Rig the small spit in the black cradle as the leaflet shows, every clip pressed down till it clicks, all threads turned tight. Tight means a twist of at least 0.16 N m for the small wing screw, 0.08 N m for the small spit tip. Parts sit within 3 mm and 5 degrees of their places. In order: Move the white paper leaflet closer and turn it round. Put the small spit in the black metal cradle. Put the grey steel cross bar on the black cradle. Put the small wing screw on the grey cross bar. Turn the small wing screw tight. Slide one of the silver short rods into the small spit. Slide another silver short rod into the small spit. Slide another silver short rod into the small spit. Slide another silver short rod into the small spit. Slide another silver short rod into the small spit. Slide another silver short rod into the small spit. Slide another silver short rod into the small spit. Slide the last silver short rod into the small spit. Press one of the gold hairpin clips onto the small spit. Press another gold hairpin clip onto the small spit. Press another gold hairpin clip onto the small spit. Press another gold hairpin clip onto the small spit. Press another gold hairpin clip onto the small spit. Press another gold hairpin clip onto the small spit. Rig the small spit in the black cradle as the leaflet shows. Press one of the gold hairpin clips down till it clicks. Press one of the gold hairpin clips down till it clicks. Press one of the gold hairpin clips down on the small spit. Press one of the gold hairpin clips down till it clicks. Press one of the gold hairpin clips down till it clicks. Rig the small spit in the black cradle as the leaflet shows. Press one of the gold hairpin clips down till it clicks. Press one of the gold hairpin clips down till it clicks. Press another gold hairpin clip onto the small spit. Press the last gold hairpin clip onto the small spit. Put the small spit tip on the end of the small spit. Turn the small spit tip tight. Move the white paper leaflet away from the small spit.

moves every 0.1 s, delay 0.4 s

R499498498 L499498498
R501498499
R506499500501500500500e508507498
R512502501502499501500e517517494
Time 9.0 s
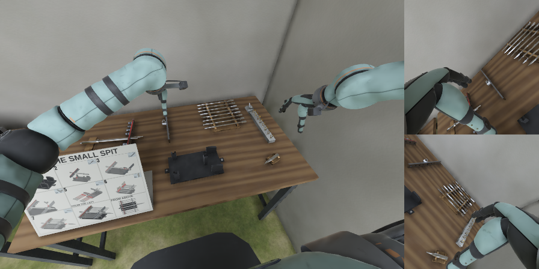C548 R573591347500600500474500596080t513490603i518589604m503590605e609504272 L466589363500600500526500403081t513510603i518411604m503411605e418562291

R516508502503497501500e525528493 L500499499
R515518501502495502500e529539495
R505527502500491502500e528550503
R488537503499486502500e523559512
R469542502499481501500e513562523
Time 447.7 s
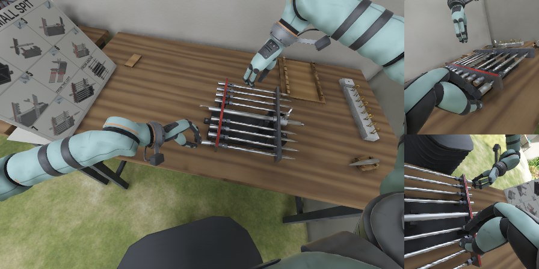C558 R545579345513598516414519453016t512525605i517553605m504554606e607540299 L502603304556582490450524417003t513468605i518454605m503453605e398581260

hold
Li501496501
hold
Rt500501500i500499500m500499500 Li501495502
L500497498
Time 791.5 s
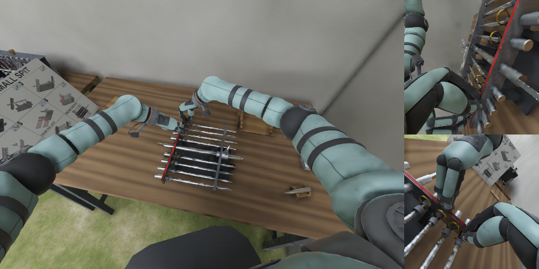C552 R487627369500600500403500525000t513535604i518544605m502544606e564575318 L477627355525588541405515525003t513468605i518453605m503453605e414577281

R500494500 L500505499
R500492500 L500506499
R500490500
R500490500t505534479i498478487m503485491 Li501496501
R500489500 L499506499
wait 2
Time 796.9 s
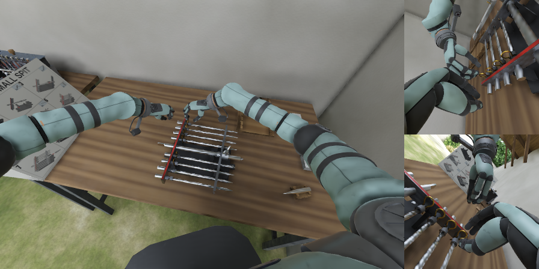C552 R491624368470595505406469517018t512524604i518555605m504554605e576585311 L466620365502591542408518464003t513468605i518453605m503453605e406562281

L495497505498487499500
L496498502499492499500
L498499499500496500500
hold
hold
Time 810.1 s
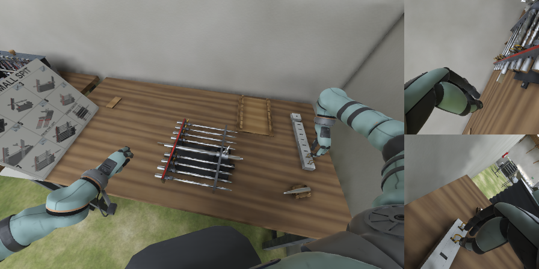C551 R615636338500600500484500401013t513527604i518553605m504552605e613571293 L441619316500578562456556430003t513468605i518453605m503453605e376586224

R499499499
Rt500502500i500498500m500497500
Rt500505500i500496500m500495500
hold
Rt500504500i500495500m500495500
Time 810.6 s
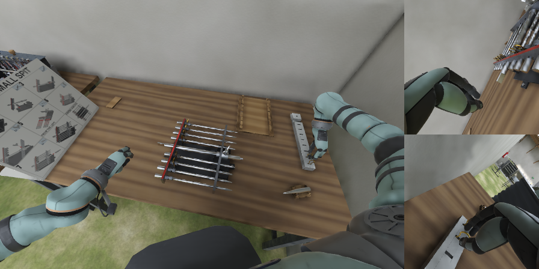C551 R615640338500600500484500401013t513527604i518553605m504552605e612574293 L441619316500578562456556430003t513468605i518453605m503453605e376586224

Rt500504500i500495500m500495500
Rt500504500i500495500m500495500
Rt500504500i500495500m500496500
Rt500502499i499499499m500499499
Rt501506497i499497498m500498498
Rt501509496i499496497
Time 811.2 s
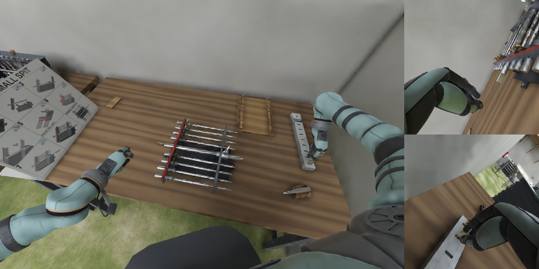C551 R615640338500600500484500401002t513532604i518547605m504546605e612574293 L441619316500578562456556430003t513468605i518453605m503453605e376586224

hold
Ri500495499m500497499
R500498498
hold
Ri499495498
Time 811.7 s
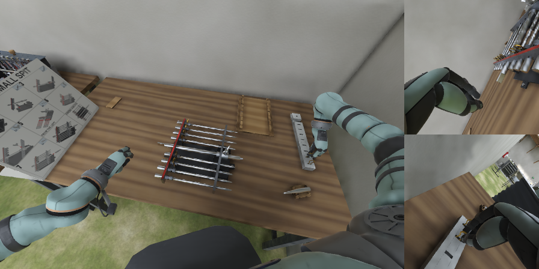C551 R615640338500600500484500401000t513533604i518545605m504544605e612574293 L441619316500578562456556430003t513468605i518453605m503453605e376586224

hold
R499496499
R499493499
R500488499
R499481499
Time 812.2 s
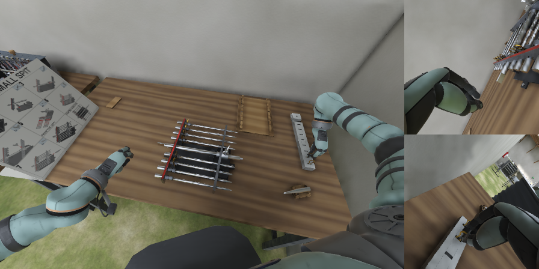C551 R615640337500600500484500401000t513533604i518545605m503544605e612574293 L441619316500578562456556430003t513468605i518453605m503453605e376586224

R496472498500501499500
R494464497500502498500
R490457497501503497500
R485453497501503496500
R479456496501505494500
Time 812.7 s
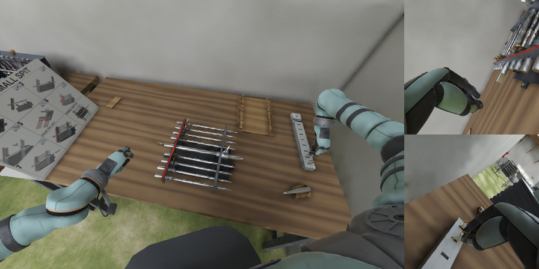C551 R615636338500600500484500401000t513533604i517545605m503544605e614570292 L441619316500578562456556430003t513468605i518453605m503453605e376586224

R473464494502508493500
R464475493504510492500t500507498i500495498
R455486492505512490500
R450494490506514488500
R447498490506515488500
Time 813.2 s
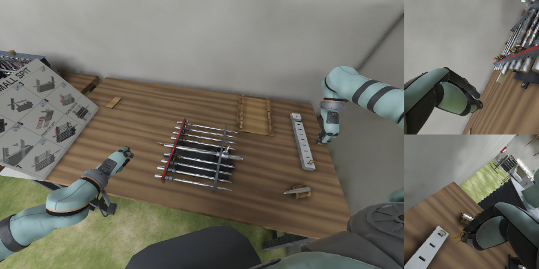C551 R609614336508600502478504402000t513533604i517545605m503544605e619554290 L441619316500578562456556430003t513468605i518453605m503453605e376586224

R446499490507516489500
R446499490509516489500
R446499491511517491500
R446499490512518493500
R446499490512519496500
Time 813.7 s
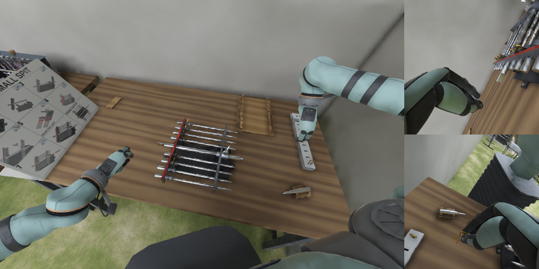C551 R585607332530595508459520411000t512533604i517545605m503544605e618549292 L441619316500578562456556430003t513468605i518453605m503453605e376586225

R446499491513520498500
R447499491513520501500
R448499490513520504500
R448499490512520507500
R448498491510519509500e476515515
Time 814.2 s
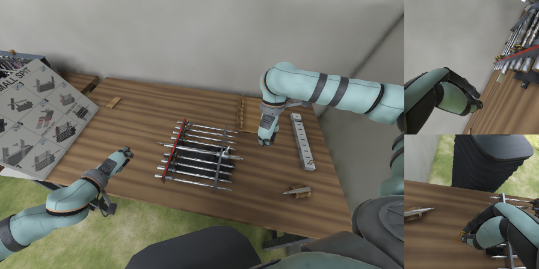C551 R557606327549586513438545435000t512533604i517545605m503544605e609552302 L441619316500578562456556430003t513468605i518453605m503453605e376586224

R448498491508518512500
R448498491506517514500
R449498491504515516500
R450498491501514517500
R450498491499514518500
